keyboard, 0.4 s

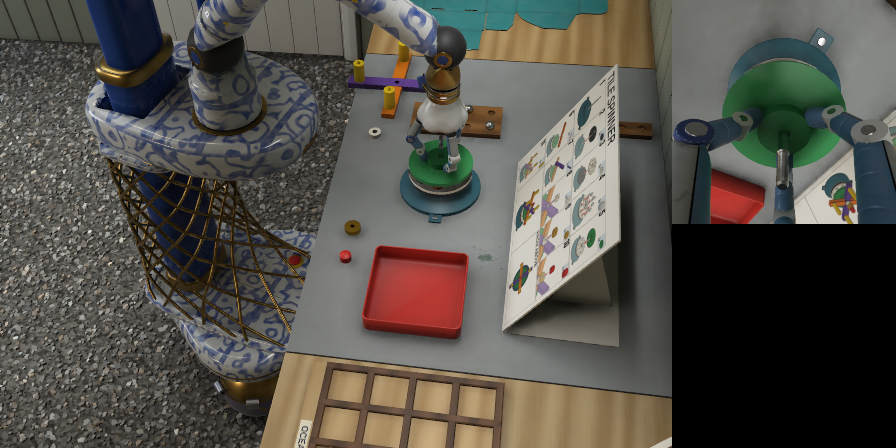R 120 1143 1214, -1 100 0, 98 1 -18, 44, tips 0 -30 146, 26 15 146, -25 15 146. Base. Camera 1228, -5 73 68, 100 7 0

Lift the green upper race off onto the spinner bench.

> r6 x15
